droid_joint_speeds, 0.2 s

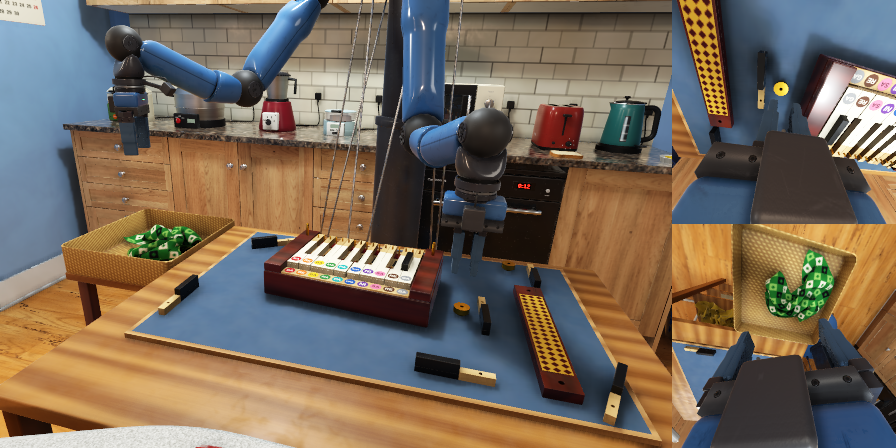R joints -6 35 78 0 -114 36, 622 -159 227, 0 0 -100, -50 -87 0, 94. L joints 57 7 98 0 -106 -21, 300 547 101, 0 -1 -100, 58 -82 1, 19. Torso joints 768. Base. Camera 886 913 401, -60 -73 -33, -78 63 3

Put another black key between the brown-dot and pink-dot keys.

[0.01, 0.00, 0.00, 0.00, 0.00, 0.00, 0.00, 0.25, 0.34, -0.81, -0.03, 0.46, -0.14, 0.80, 0.000, 0.000, 0.000, 0.00]
